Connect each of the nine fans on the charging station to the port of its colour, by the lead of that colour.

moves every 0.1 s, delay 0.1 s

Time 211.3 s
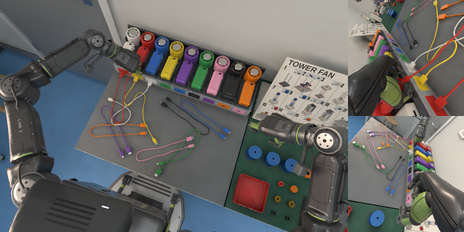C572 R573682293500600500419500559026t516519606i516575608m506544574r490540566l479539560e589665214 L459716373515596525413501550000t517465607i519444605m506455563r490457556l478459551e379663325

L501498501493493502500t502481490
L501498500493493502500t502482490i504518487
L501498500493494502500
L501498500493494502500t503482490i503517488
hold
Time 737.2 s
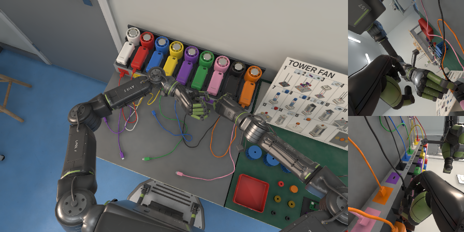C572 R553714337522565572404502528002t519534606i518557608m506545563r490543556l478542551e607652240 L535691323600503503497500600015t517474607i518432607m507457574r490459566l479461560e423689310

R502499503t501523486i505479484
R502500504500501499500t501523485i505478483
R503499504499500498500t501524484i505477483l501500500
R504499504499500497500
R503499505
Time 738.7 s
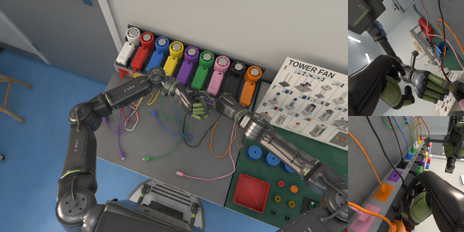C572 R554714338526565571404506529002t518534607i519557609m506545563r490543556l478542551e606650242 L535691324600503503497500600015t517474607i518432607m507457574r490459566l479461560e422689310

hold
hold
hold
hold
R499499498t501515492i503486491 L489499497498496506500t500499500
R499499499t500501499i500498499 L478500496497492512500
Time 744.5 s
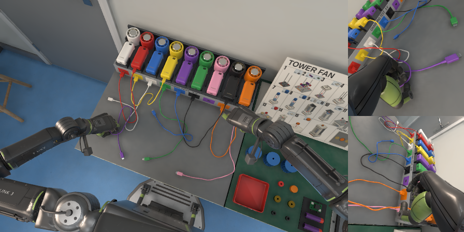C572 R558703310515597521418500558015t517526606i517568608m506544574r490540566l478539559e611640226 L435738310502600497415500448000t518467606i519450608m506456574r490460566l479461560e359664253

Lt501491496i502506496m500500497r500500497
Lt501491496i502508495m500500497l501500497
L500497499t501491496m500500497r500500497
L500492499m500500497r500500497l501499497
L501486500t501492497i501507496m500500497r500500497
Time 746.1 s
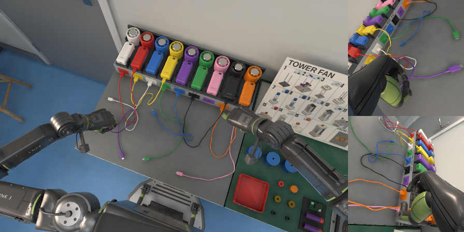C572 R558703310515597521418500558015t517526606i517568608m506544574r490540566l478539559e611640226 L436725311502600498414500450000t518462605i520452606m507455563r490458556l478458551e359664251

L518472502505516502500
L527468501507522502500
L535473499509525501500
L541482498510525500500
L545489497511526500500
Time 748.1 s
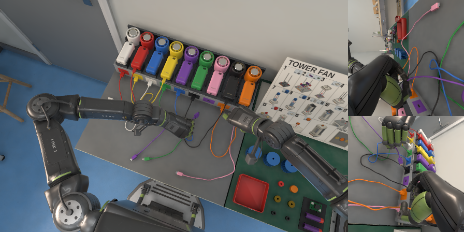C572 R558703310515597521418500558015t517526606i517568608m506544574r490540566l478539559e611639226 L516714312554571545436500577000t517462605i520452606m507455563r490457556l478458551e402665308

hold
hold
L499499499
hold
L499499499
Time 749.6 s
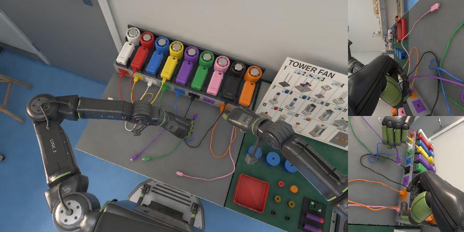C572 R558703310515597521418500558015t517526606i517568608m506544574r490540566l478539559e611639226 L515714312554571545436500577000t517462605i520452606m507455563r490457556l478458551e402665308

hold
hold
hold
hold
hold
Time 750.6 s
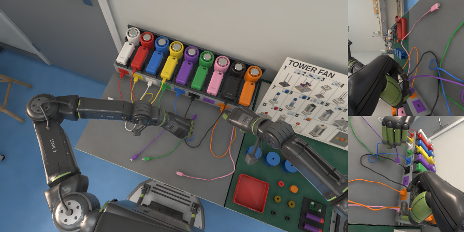C572 R557704311514596522420497560015t517526606i517568608m506544574r490540566l478539559e611639226 L516714312557569544436503577000t517462605i520452606m507455563r490457556l478458551e400666307

R485504504509511510500e503507498 L498500500495499484500
R483504504510512511500e506519498 L498500500494498483500
R481505504511512512500e508534500 L499500500494498484500
R481506505511513512500e508546502 L500499500496499487500
R482506506512514512500 L499500500497499489500
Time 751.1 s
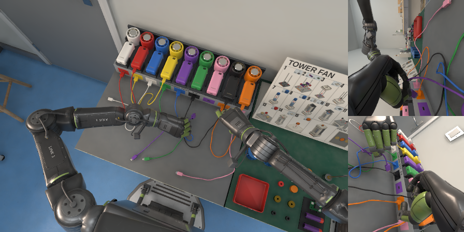C572 R547707314501593538439470573015t517526606i517568608m506544574r490540566l478539559e614652226 L516713312574555539439529573000t517462605i520452606m507455563r490457556l478458551e393684299

R481507506513516513500 L499500499498499493500
R477507507515517515500
R475508507514515514500
R475511507511512511500
R477511506507507506500
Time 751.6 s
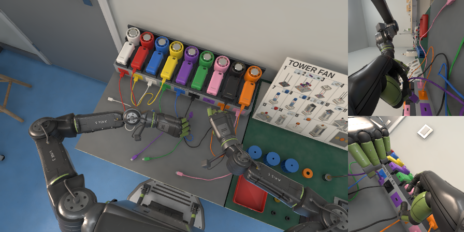C572 R534711319493580559471442576015t517526606i517568608m506544574r490540566l478539559e610682231 L516713312576551539440535572000t517462605i520452606m507455563r490457556l478458551e392689296

R481510504503503502500e487518516
R489506501 L500499499
hold
hold
hold
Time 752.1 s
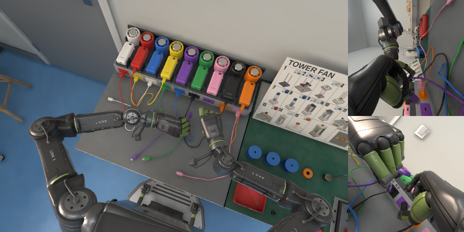C572 R529714320493579561474439575015t517526606i517568608m506544574r490540566l478539559e607687235 L516713312577551539440535572000t517462605i520452606m507455563r490457556l478458551e392689297

hold
hold
R496501503499496502500
R492503506498493505500t500499500i500501500
R489505507498491506500
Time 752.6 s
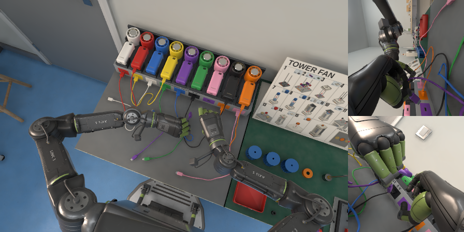C572 R527715321489579560472439575015t517526606i517568608m506544574r490540566l478539559e607687235 L516713312576551539440535572000t517462605i520452606m507455563r490457556l478458551e392689297

R488506507498489507500
R490505506498490506500
R492503505498493505500
R495501502499496503500
hold
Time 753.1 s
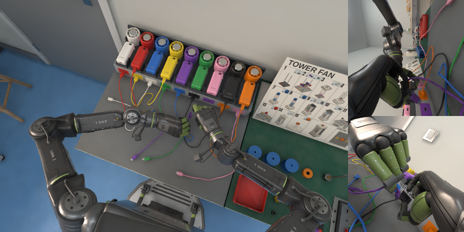C572 R521718325471579553467439572016t517525606i517569608m506544574r490540566l478539559e606687237 L516713312576551539440535572000t517462605i520452606m507455563r490457556l478458551e392689297

hold
R496501499t500501500
R491503499i500499499
R489504499i500499500
R490503500i500499500
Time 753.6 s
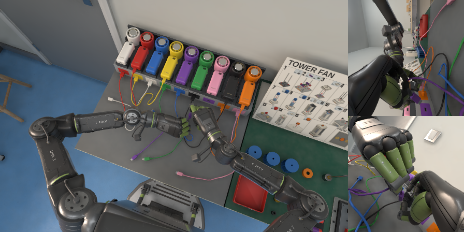C572 R518719324470579553467439572015t517526606i517568608m506544574r490540566l478539559e604689238 L516713312576551539440535572000t517462605i520452606m507455563r490457556l478458551e392689297

R493502499
R498500499
hold
Rt500504500i500495500
hold
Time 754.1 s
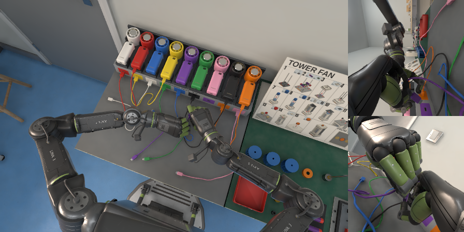C572 R516720325470579553467439572013t517527606i517567608m506544574r490540566l478539559e603690239 L516713312576551539440535572000t517462605i520452606m507455563r490457556l478458551e392689297

Rt500504500i500495500
Ri501495500
Rt500502500i501495500
Rt500502500i501495500
Rt500501499i500498498
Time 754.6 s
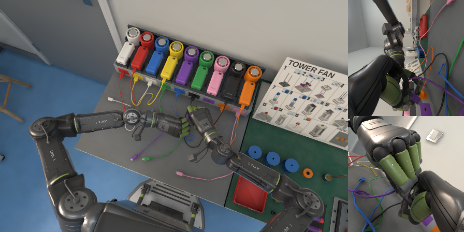C572 R516720325470579553467439572006t517531607i518560609m506544574r490540566l478539559e603690239 L516713312576551539440535572000t517462605i520452606m507455563r490457556l478458551e392689297

Rt501505497i501494496m500500497r500500497l500500498
Rt502510495i502491494l501500497
Rt501510495i502490494m500500497r500500497
Rt501511495i502488494m500500497r500500497l501501498
Rm500500497r500500497l501500498
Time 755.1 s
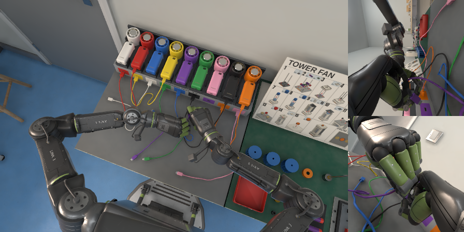C572 R516720325471579553467439572005t518532606i519560608m506544570r490540562l479540556e603690239 L516713312577551539440535572000t517462605i520452606m507455563r490457556l478458551e392689297

Rm500500497r500500497l500500498
Ri502487493m500500497r500500497l500500498
hold
Rm500500497r500501497l500501498
Lt501496498i501502498m500500502r500501502l500501501
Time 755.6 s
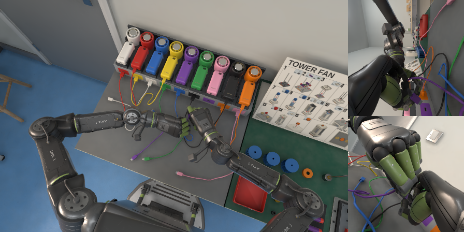C572 R516720325470579553467439572005t518532607i518560608m507544566r490540558l479540553e603690239 L516713312576551539440535572000t517462605i520452606m507455563r490457556l478458551e392689297

Lt501503501i499491501m500501507r500501503l500501503
Rm500501498r499501499l500501499 Lt500509501i498484501m500501506r500502508l501502507
Lt500510502i497484501m500501508r500501505
hold
Rt500511494r500502499l500500499 Lt500502500i499497500m499500504r500500502l500500502
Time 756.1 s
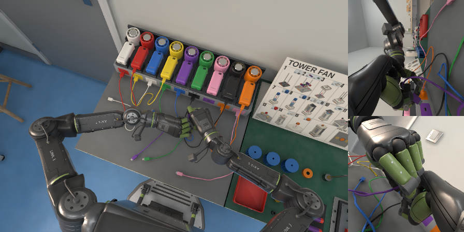C572 R516720325471579553467439572005t518532607i518560608m507545563r490542557l478542552e603690239 L516713312576551539440535572010t518471607i518435607m507457573r490459563l479461558e392689297

Ll500500502
L499498499t500502499i500499500m500500501r500500502
L494491496
L488484493502501500500t500503500i500498500r500501501
L484480496507505499500r500501501
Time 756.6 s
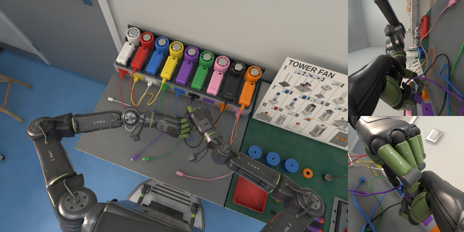C572 R516720325470579553467439572005t518532607i518560609m507545563r490543556l478542551e603690239 L513710310577551539440534573013t518473606i517433608m506457574r490459565l479461560e389686295

L483478502512510498500
L486481508517514498500
R501499499501500499500 L491484514520516497500
R502500499502498493500 L497486519519517495500
R503500499504496487500e502483507 L502487523517519493500e522507515
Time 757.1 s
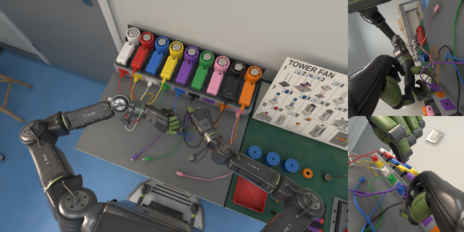C572 R517720324474580554463440571005t518532607i518560609m507545563r490543556l478542551e603689240 L507700316589534531464510593015t518474606i517432608m506457574r490460566l479461560e389688295

R504499499506495481500 L511489527513520491500
R505500499508493476500 L519491530508520489500
R506501499508492474500 L519494525504516490500
R506501499508493474500 L515495518502511493500
R505500498508493474500 L508497508501506497500
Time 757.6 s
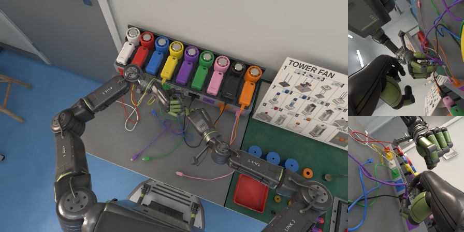C572 R521721325501577564431454556005t518532607i518560609m507545563r490543556l478542551e603677245 L515695330599514504496501600015t518474606i517432608m506457574r490460566l479461560e411692305

R505500498508492473500e496474512 L502498501
R506501498508492473500e494476512
R506502499508493474500e494479511 L499500499500499500500
R508506501508493475500e492483511
R511509504507493476500
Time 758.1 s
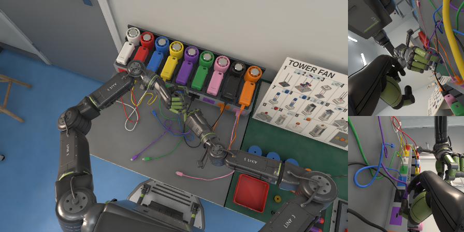C572 R525722326525558577409487539005t518532607i518560609m507545563r490543556l478542551e600666251 L515695330599514502497500600015t518474606i517432608m506457574r490460566l479461560e413692306

R515514510504495482500
R517518514501497489500
R515518513500498494500
R512515511499498497500
R507508506
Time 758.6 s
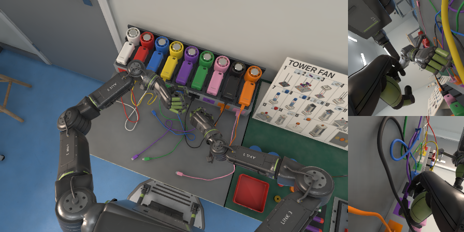C572 R533731333531549581406506533005t518532607i518560609m507545563r490543556l478542551e599666253 L516695330599514503497500600015t518474606i517432608m506457574r490460566l479461560e413692306

hold
hold
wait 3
L501499499
R500498500
L501498498
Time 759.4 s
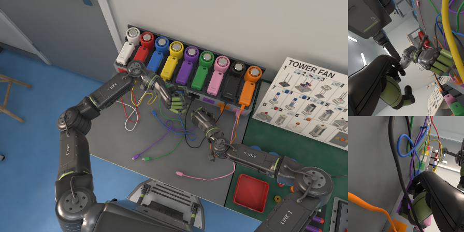C572 R534732333531550581406506533005t518532607i518560609m507545563r490543556l478542551e599666253 L516695330599514503497500600015t518474606i517432608m506457574r490460566l479461560e413692306

hold
L500499499
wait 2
R501497502 L500494499
R503496506 L500489498
R504495508 L500486499
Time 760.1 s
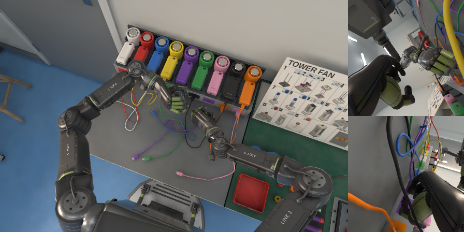C572 R534731334531550581406506533005t518532607i518560609m507545563r490543556l478542551e598666253 L516693330599514503497500600015t518474606i517432608m506457574r490460566l479461560e413691306

R503495508500499501500 L500487499
R502495506 L500491499
hold
hold
hold
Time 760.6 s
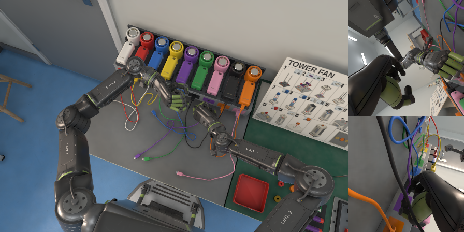C572 R535729338530550581405505532005t518532607i518560609m507545563r490543556l478542551e598665253 L516689330599514503497500600015t518474606i517432608m506457574r490460566l479461560e413690307

hold
R502500501
R503500503t501515492i504483489
R503499504t501516491i504482488
R502498503t501517491
R501498502
R501499502
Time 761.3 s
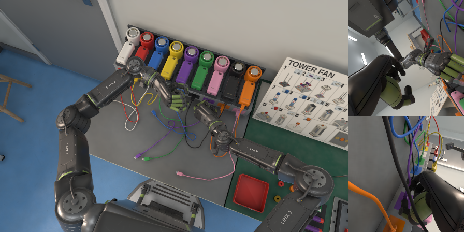C572 R536730340530550581405505532005t518532607i518560609m507545563r490543556l478542551e598665254 L516689330599514503497500600015t518474606i517432608m506457574r490460566l479461560e413690307

hold
R500499501
hold
R501499500
hold
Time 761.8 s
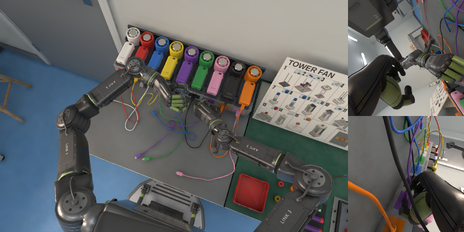C572 R536730341530550581405505532005t518532607i518560608m507545563r490543556l478542551e598665254 L516689330599514503497500600015t518474606i517432608m506457574r490460566l479461560e413690307

R500499500501500501500
R500499500502500504500
R501499500503500506500
R502499500501500501500e500501500
R501499500498500494500
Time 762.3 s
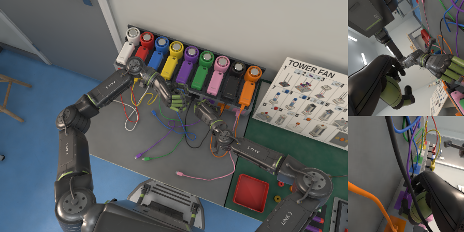C572 R537730341527550582405499532005t518532607i518560608m507545563r490543556l478542551e599668252 L516689330599514503497500600015t518474606i517432608m506457574r490460566l479461560e413690307

R500499500496500491500 L500498499
R499499501497500492500
R499499501500500498500
R500499501502500505500
R501499500503500508500
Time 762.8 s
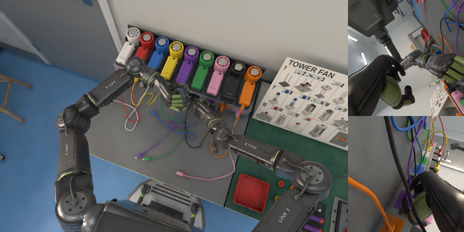C572 R537730341532550581406508532005t518532607i518559608m507545563r490543556l478542551e597664255 L516689330599514503497500600015t518474606i517432608m506457574r490460566l479461560e413690307

R502499500502500507500
R501499501500500501500
R501499501499500496500
hold
hold
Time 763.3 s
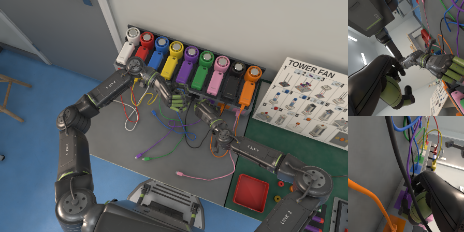C572 R537730341530550581405504532005t518532607i518559608m507545563r490543556l478542551e598665254 L516689330599514503497500600015t518474606i517432608m506457574r490460566l479461560e413690307

hold
R500500499498500495500
R500500498497500492500
R501500498500500498500
R502500498503500507500
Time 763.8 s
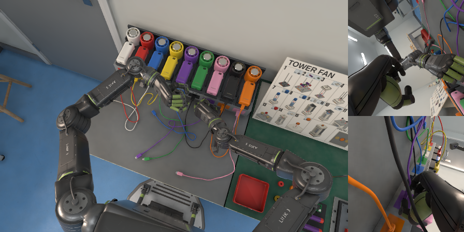C572 R537730341533550580406511532005t518532607i518559608m507545563r490543556l478542551e595661256 L516689330599514503497500600015t518474606i517432608m506457574r490460566l479461560e413690307

R502499499504500511500
R501499500503500509500
R500499500501500501500
R499499501498500494500
R500498501496500490500e487472516
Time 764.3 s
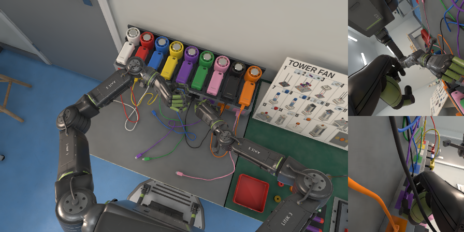C572 R537730341528550582405501532005t518532607i518560608m507545563r490543556l478542551e598667253 L516689330599514503497500600015t518474606i517432608m506457574r490460566l479461560e413690307

R501498501496500490500
R502498500499500498500
R503498500503501506500
R503499500504500509500
R503499501503500507500
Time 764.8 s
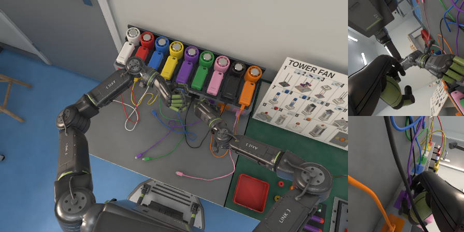C572 R537730341530550581405505532005t518532607i518559608m507545563r490543556l478542551e598666253 L516689330599514503497500600015t518474606i517432608m506457574r490460566l479461560e413690307

R502499501501500501500
R502499502499500496500
R502499502498501493500
R502499503498501494500
R503499503499500499500t500517490
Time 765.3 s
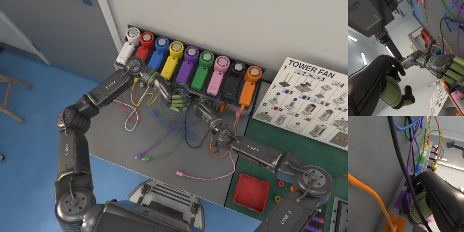C572 R537730341531550581405508532005t518532607i518559608m507545563r490543556l478542551e596663255 L516689330599514503497500600015t518474606i517432608m506457574r490460566l479461560e413690307

R504499503501500503500
R504499503502501503500
hold
hold
R504500504t500520488i505479485
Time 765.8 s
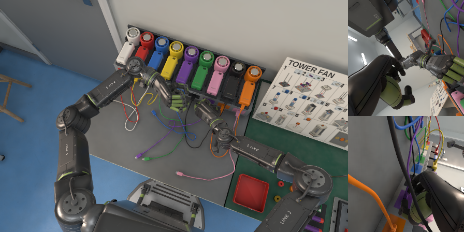C572 R537730342530550581405505532005t518532607i518560608m507545563r490543556l478542551e598665254 L516689330599514503497500600015t518474606i517432608m506457574r490460566l479461560e413690307

R505500505t501526483i506475480
R506500505500500501500i506474479
R506500506t502527482
R507500507500501499500
R507500508500501497500
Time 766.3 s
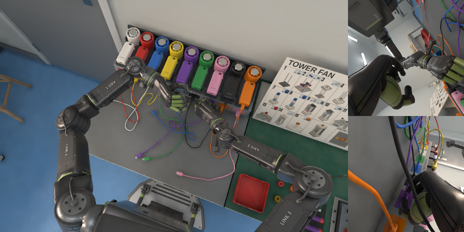C572 R537730342529551581405504531005t518532606i519560608m507545563r490543556l478542551e598665254 L516689330599514503497500600015t518474606i517432608m506457574r490460566l479461560e413690307

R507500507500501498500
R506500505501501500500
R505500504
hold
R505500504500501500500
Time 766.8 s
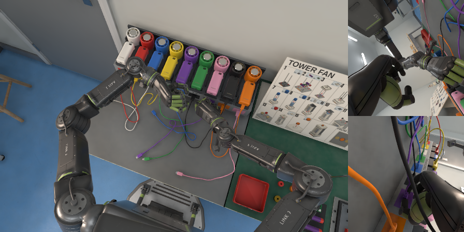C572 R538730343529550582405505531005t518533607i519560608m507545563r490543556l478542551e597665254 L516689330599514503497500600015t518474606i517432608m506457574r490460566l479461560e413690307

hold
hold
R506500506t502527481i506472478
R507501509
R507501509501501501500
R508501509t503527481i506472479
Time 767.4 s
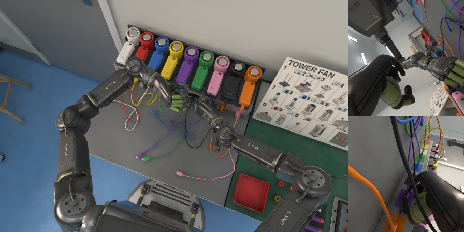C572 R538730343529550582405504531005t518533606i519561608m507545563r490543556l478542551e598666254 L516689329599514503497500600015t518474606i517432608m506457574r490460566l479461560e413690307

hold
R507500508500501498500
R506500508
hold
hold
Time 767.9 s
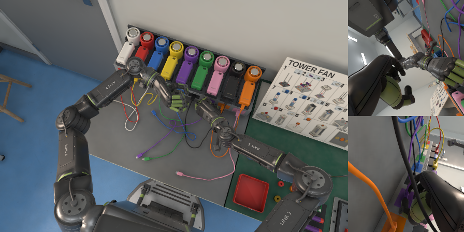C572 R538730343529550582405505531004t519534606i519561607m507545563r490543556l478542551e597665254 L516689329599514503497500600015t518474606i517432608m506457574r490460566l479461560e413690307

R503500503
R501499499e499499501
R499499497501501503500e503502497
R499499495502501505500
R498499495500500501500
R498499496499500497500
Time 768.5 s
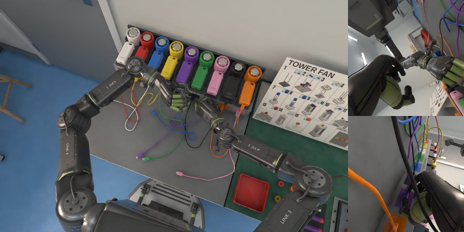C572 R538730343528550582405501532004t518534606i518562608m507545563r490543556l478542551e598666253 L516689330599514503497501600015t518474606i517432608m506457574r490460566l479461560e413690307

R498499496499500497500
hold
L500499498
hold
L500499498500499501500t500499500
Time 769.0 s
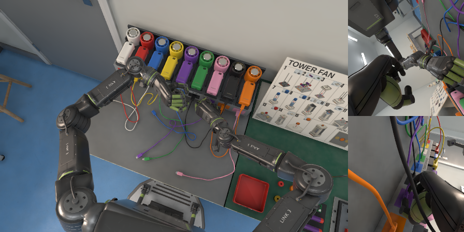C572 R538730342530550581405505532004t518534607i518561609m507545563r490543556l478542551e598664254 L516689330599514503497500600015t518474606i517432608m506457574r490460566l479461560e412690307

R501499499 L496499495499496504500
R503499503 L492500490499491508500
R504500504 L487501487498486513500t499497499i500503499m500500499l500500499
Rt503521486i505476485 L485502486496482517500t500498500i500502500m499500500l501500500
R502500501t501508496i502491496 L486503487494481518500t500498499i500502499m500500499
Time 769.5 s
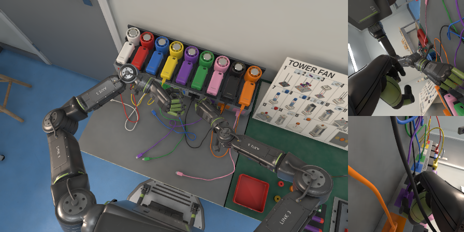C572 R538730343529550581405504531004t518534606i518561608m507545563r490543556l478542551e597665254 L510691326592533522476501597011t517472606i517434607m506457574r490460566l479461559e399685303

R501499498t500499500i500501500 L488504487492481517500t500501500i500499500m500500501
Rt500497500i500503500 L490505487491480516500t500499499i500502499m500500499l500500499
R500500498t500494501i499506500 L491506487490480516500t500496499i501505499m500500497r500500497l500500498
R500499498t499491501i498507499m500499505r500498504l501499504 L492508488488480515500t500492497i501508497l500500497
R499497497t499494500i499505499m500499506r500499503l500499503 L494509490487480514500t500499501i500500501m500500501r500500501l500500501
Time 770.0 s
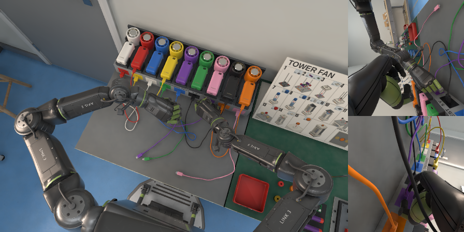C572 R538730342530550581405505532013t518528607i518567608m507545564r490543557l478541552e598665254 L503696320564564543441504581005t517468605i518439606m506457571r490460564l479461558e389671299

R497492490i499501499m500500506r500498507l501498506 L495510491487480513500t500503502i499496502
R494486482t499501499m500500506r500499504l500499503 L495510491486480513500t500505502
R491480475498499501500i500498500m500500505r500500504l500500503 L496510492486480513500m500500501
R488478470495496502500t500504500i500496501m500499504r500499504l500500503 L496510493487481513500
R486480466489491504500t501507498i501494498m500500501r500499502l501500502e503462491 L497508494490485510500
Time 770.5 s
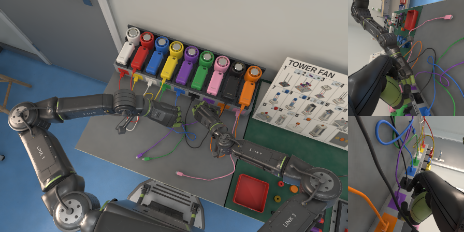C572 R534722332527553580404504529013t517527606i517567608m507544573r490541564l478540558e600657251 L499703317528586542415502552010t517471606i517435608m506457574r490460566l479461560e392664302

R485484462483486506500t501503500i501496500m500500501r500499502l501499502e500450489 L498505495493489507500
R486488461480481504500t500506498i501493497m500500499r500500499l501500500 L499502497496494504500
R489492461480478502500t500499501i500500501m500500501r500500501l500500501
R491493462482476499500t501504498i501494498m500500499r500500499l500500499
R493495463484475497500t500497501i499503501m500500501r500500501l500500501 L500499499
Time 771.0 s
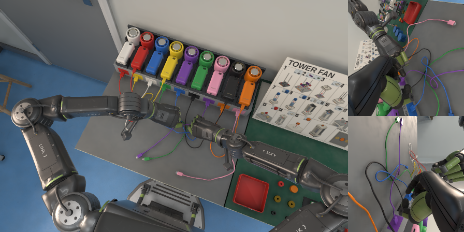C572 R526718310498578562400504492004t518533605i518561607m507543574r490540566l479539559e595629246 L498705316518591538410500543010t517471606i517435608m506457574r490460566l479461560e394663304

R493496463484475497500e473467503
R494498463484474496500i499504502e479480505
R495501463486473495500e485491508
R495504463488473495500e491500509
R495508464490473495500e496509511
